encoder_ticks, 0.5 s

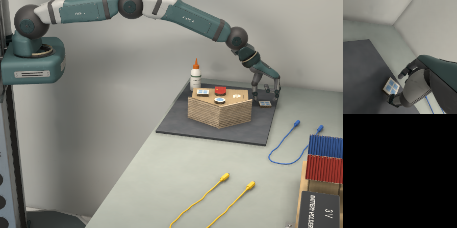R joints 12 72 41 30 -6, 831 -157 39, -1 -6 -100, 99 -13 -1, 30, tips 15 16 125, 15 78 126, 7 44 74. Torso joints 648. Base. Camera 265 -1900 762, 13 91 -40, 99 -13 1
2189,2864,2517,2393,1979,30,15,16,125,15,78,126,7,44,74,648,0,0,2048

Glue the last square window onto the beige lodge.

2189,2885,2508,2378,1980,30,15,16,125,15,78,126,7,44,74,648,0,0,2048
